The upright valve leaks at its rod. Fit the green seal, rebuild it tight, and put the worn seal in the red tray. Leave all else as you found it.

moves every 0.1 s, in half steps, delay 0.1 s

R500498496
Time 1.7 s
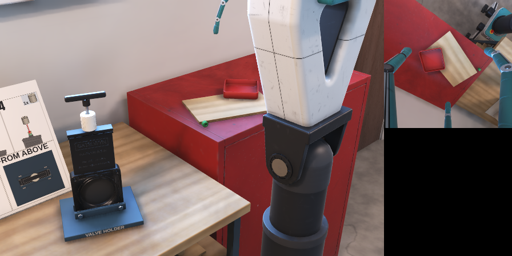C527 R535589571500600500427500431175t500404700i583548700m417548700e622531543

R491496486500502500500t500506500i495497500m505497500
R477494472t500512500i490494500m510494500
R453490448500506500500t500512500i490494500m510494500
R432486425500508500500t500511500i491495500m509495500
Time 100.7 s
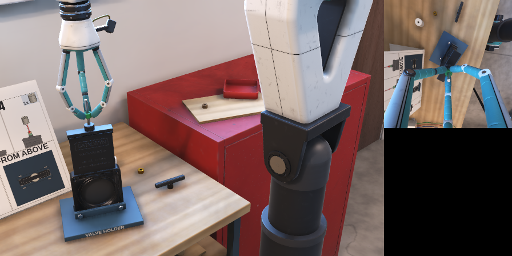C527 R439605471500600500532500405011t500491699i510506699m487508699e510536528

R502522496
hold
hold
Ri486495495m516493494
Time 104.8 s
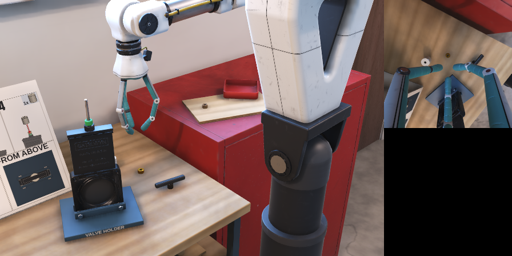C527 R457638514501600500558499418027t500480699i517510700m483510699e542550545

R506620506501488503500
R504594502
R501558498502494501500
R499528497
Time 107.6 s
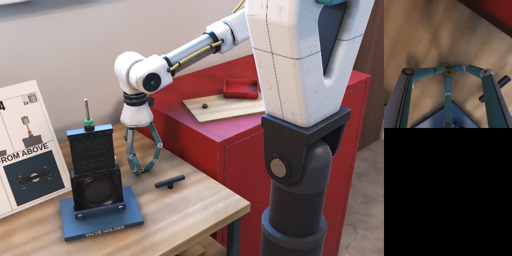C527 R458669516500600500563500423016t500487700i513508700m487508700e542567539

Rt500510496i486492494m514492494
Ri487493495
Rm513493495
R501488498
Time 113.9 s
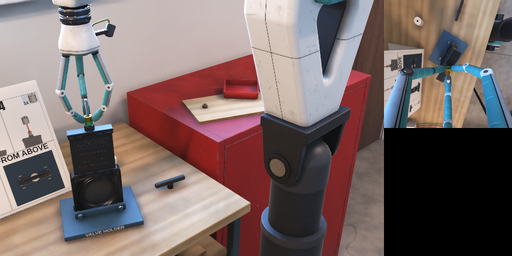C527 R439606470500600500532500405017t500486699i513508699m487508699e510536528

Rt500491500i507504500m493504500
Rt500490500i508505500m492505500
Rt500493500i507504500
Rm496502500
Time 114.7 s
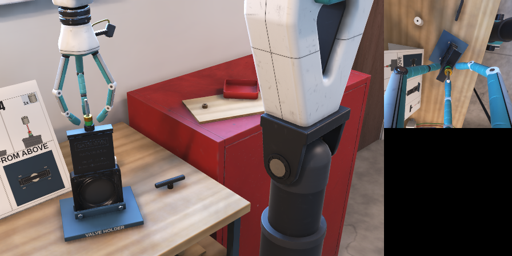C527 R439605470500600500532500405039t500474700i523513699m477513699e510536528

R500444496
R499426497
R499420497
R499416502
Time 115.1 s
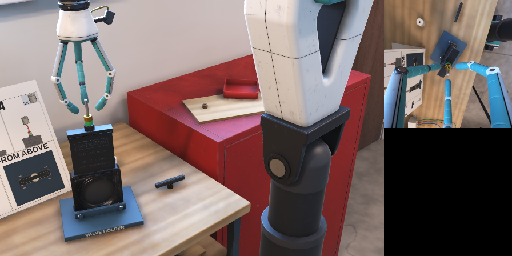C527 R439597470500600500532500405040t500474700i523513699m477513700e509532528

R500426513
R498442533501496498500
R497464560501494498500
R498484585500490500500e535488532
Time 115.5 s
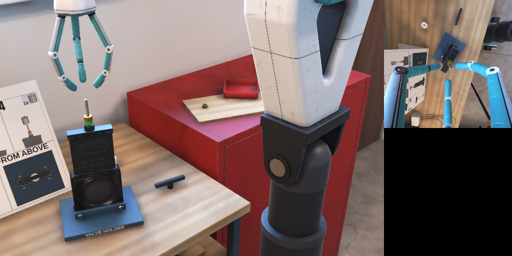C527 R438585474500600500533500406039t500474700i523513699m477513700e511525530

R496502609500488500500
R496520634500486500500
R494542642500482500500
R495570640502480501500
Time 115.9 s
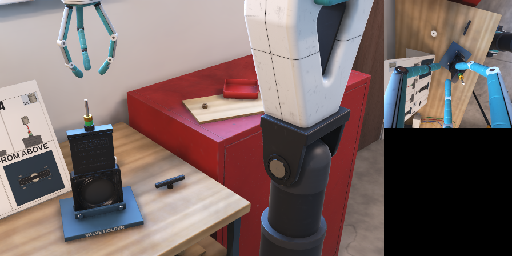C527 R438587491500600499539499408039t500474700i523513699m477513700e517525535

R496600621502480501500
R498626597502480501500
R497644569502480501500e525570509
R499656549502480501500e518574501
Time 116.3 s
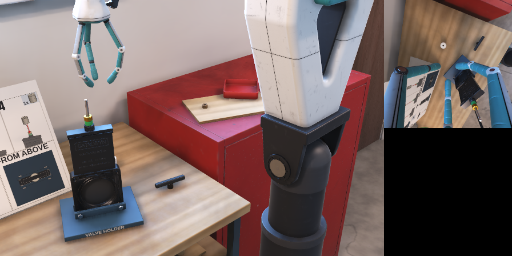C527 R438606512500600499550499414039t500474700i523513699m477513700e525536540

R498662533502482501500e508572493
R499664527502482501500
R499662522502484501500
R499656518502484501500
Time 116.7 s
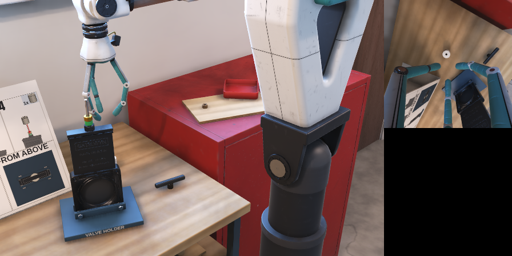C527 R437633518501600499559499419039t500474700i523513699m477513700e526548538

R501638512502486501500
R502614505502488501500
R502578501501492503500
R501544498
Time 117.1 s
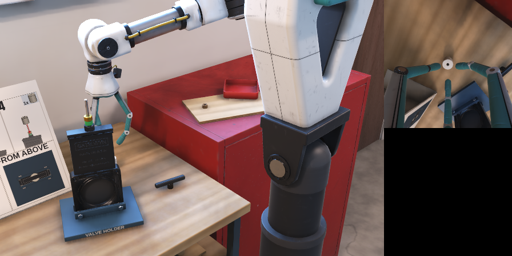C527 R437651520501600499564499423039t500474700i523513699m477513700e525556535

R501516498501498503500
R501504498
hold
hold
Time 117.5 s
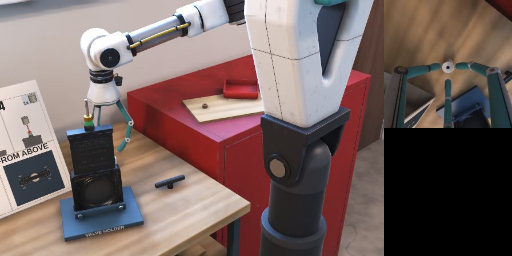C527 R437656520500600500565500424039t500474700i523513699m477513700e526559534

R499514497
R500532496
R500546496
R501550498
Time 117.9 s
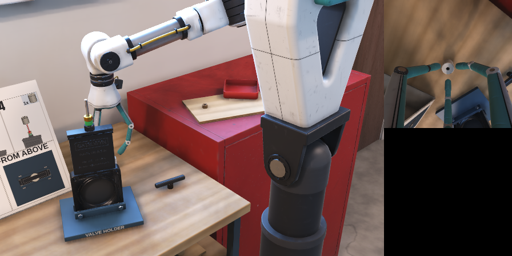C527 R437660520500600499565500424039t500474700i523513699m477513700e525562533

R501544498
R501536498
R499522497
hold
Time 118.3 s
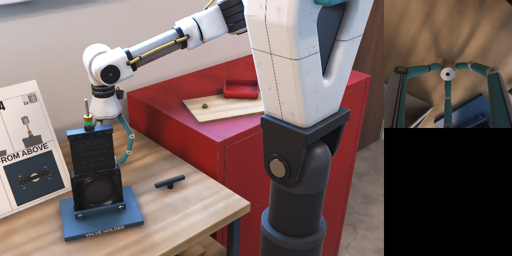C527 R437666520500600500565500424039t500474700i523513699m477513700e525565531

hold
hold
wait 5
Rt500506500i496498501m505497500
hold
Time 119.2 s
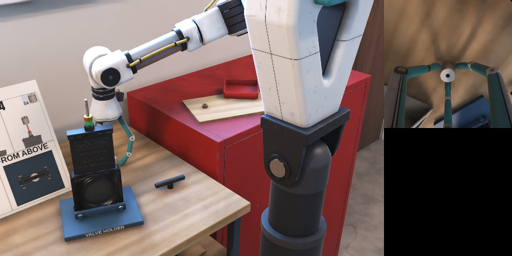C527 R437667520500600500565500424039t500474700i523513699m477513700e525565530

Rt500506500i496498500m505497500
Rt500506500i495497500m505497500
Rt500502499i498499499m502499499
R501498498t500506498i492495497m508495497
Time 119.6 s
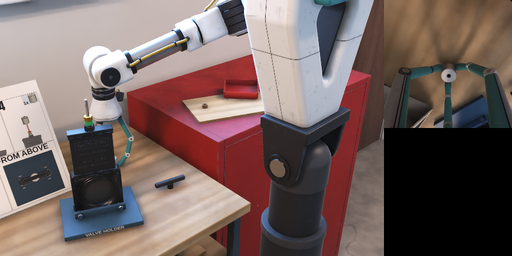C527 R437667520500600500565500424029t500481700i519511700m482511700e525565530

Rt500511495i485491494m514491494
Rt500515495i481489493m519489493
hold
Rt500513496
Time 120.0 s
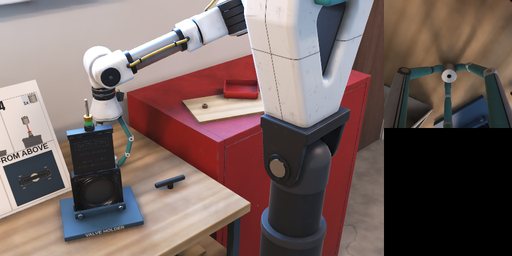C527 R438667520500600500565500424026t500483699i518511699m483510699e525565531

R499486497
R499468497500498500500m519490493e499478511
R499440497500494500500
R502414496500488500500
R500388496501484498500
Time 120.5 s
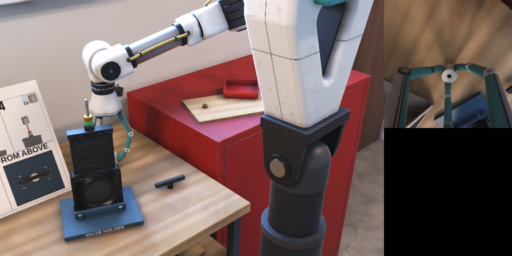C527 R437660520500600500567500426026t500483699i518511699m483510699e525561533

R500372491501480498500
R500360487501478498500
R501354480500476500500
R501348478500474500500e499418522
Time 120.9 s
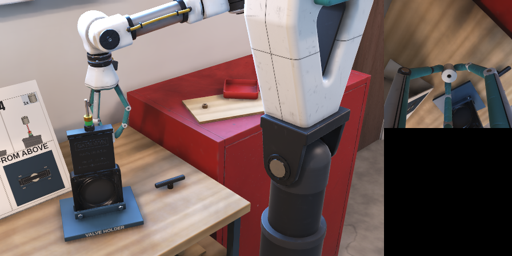C527 R437638519500600500576500435026t500483699i518511699m483510699e527550538

R501342473500474500500
R502340471501472498500
R503338470499472497500
R502342462499472497500
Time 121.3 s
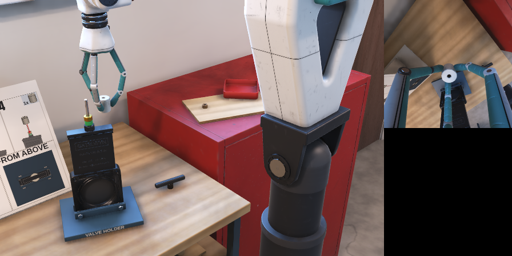C527 R438613515499600500585501447026t500483699i518511699m483510699e526537541

R502346449498470499500m519491493
R502360424498468499500
R505376398501466498500
R505404373501468498500e456440467
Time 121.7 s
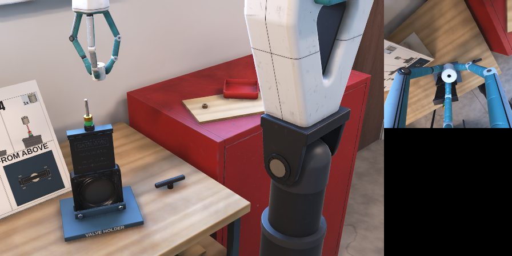C527 R438592507499600500592501460026t500483699i518511699m483511699e524528540

R507432356501468498500
R506458349498470499500t500510497i484491494m516492494
R506480353498472499500t500508498i486492495m513493495
R505502376500476500500
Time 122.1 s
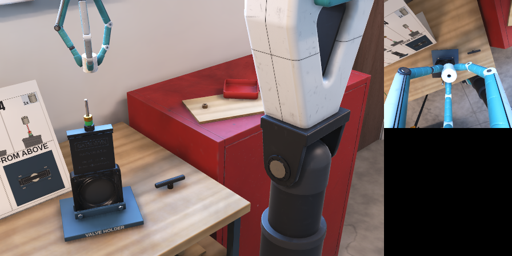C527 R438581482500600500598500479026t500482699i518511699m483511699e514519532

R505522410500480500500
R503530443500486500500i486493496
hold
R502510488
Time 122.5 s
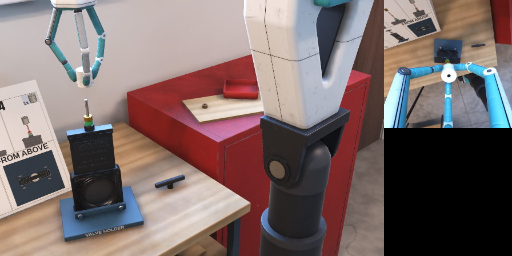C527 R439585470500600500599500488026t500482699i518511699m483510699e509521528

hold
hold
hold
R497514496
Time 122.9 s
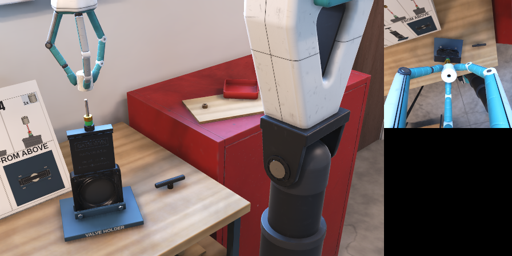C527 R439585470500600500599500488026t500482699i518511699m483510699e509522528

R496532495
R496548495
R497554496
R499550497
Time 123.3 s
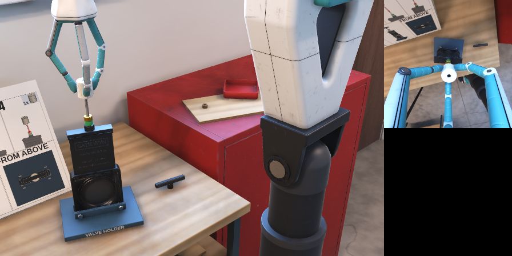C527 R438592470500600500599500488026t500482699i518511699m483510699e509525528

R502544496500498500500
R499532497500490500500
R499524497500480500500
R499516497500470500500
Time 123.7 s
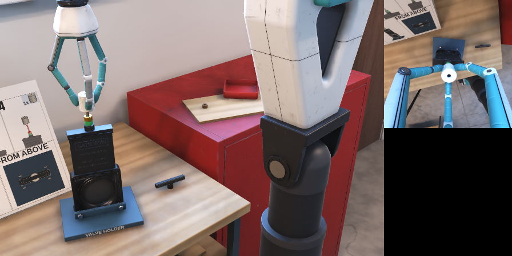C527 R438598470500600500600500493026t500482699i518511699m483510699e509529528

R500512496500458500500e500500500
R502508496500438500500
R502504496500420500500
R502502496500434500500
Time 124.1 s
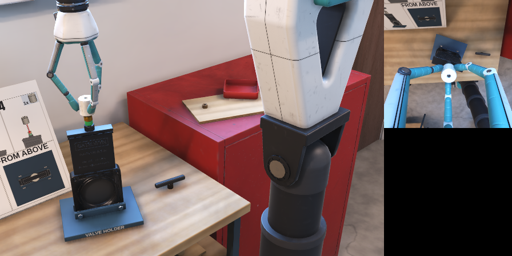C527 R438600470500600500599500517026t500482699i518511699m483510699e509529528

R500500496500460500500i486491495m515493495
Ri487492496m514494496
hold
hold
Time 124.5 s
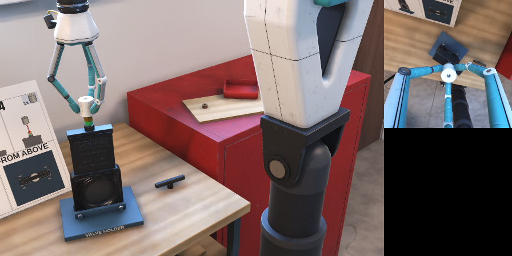C527 R439600469500600500592500540026t500482699i518511700m483511699e509529528

R501498498i487492495
R501504498
R501516498
R502526496
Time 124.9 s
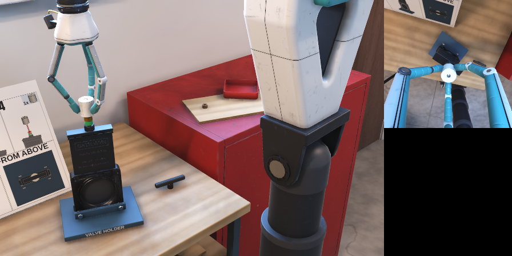C527 R439600470500600500592500540026t500482699i518511699m483511699e509529528

R499532497
R499530497
R499526497
R502518496
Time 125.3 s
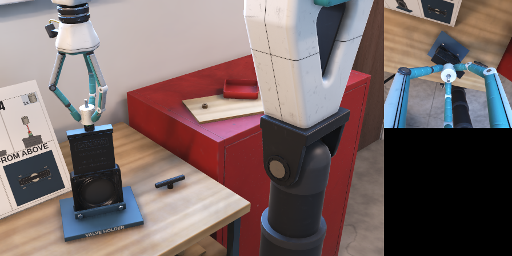C527 R439606470500600500592500540026t500482699i518510699m483511699e509533528

R502510496
hold
Ri486493495m514492495
Rt500511497i484492495m516491495
Rt500513496i482491494m517490494
R499500497500506500500m518490493
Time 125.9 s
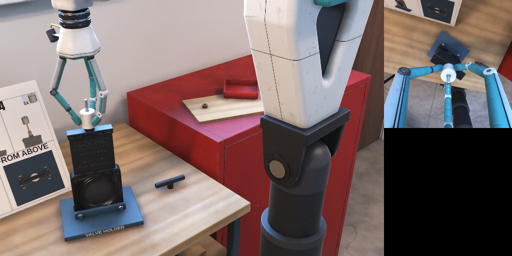C527 R439607469500600500592500540026t500481699i518510699m483510699e509533528

R501500498500544500500m518491494
R501500498500586500500m517491494
R501500498500620500500t500512497
R501500498500634500500e504510502
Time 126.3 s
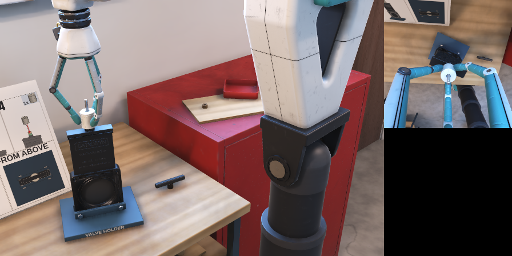C527 R439607470500600499599500513026t500482699i518510699m483510699e510534528

R503500499500638500500
R503500499501640498500
R503500499501640498500i484492494
R501500498501640498500
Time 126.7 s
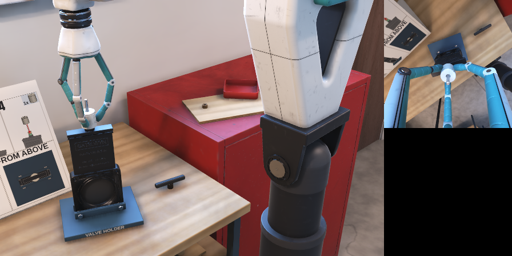C527 R439607470500600500574500433026t500481699i517510699m483509699e510536528

R501500498501640498500e499512497
R502500496500640500500
R502500496500640500500
R502500496500640500500
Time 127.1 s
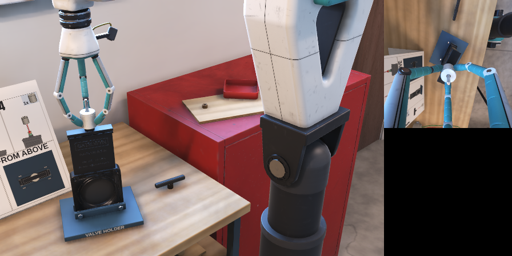C527 R439607470500600500515500401026t500482699i517510699m483510699e510538528

R502500496500640500500e499512497
R500500496500640500500
R500500496500640500500
R500500496500640500500
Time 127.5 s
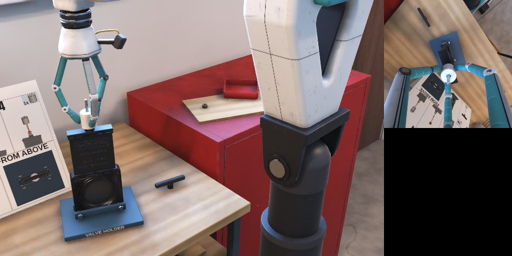C527 R439607470500600500441500419026t500482699i517511699m483510699e510540528

R499500497498640499500
R499500497500640500500
R499500497500640500500e502518496
R499500497500640500500
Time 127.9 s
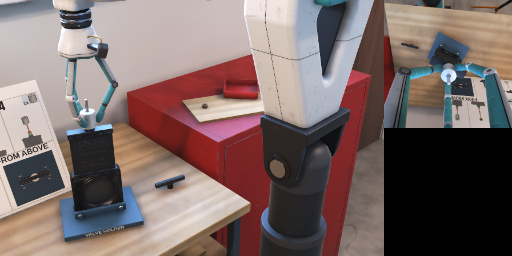C527 R439607470500600500401500484026t500482699i518510699m483510699e510543527

R499500497500642500500
R499500497500642500500
R499500497500640500500e503512499
R499500497500640500500e500488504
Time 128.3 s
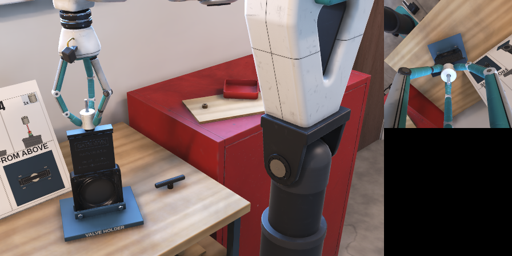C527 R439607470500600500419500559026t500482699i518510699m484510699e510547526

R499500497500640500500t500512496m515490494
R498500499500634500500
R498500499500598500500
hold
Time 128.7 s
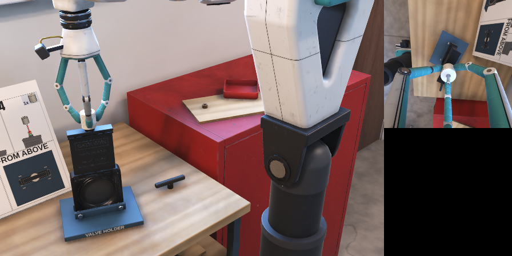C527 R439607470500600499488501599026t500481699i518510699m483509699e510547526

hold
hold
hold
hold
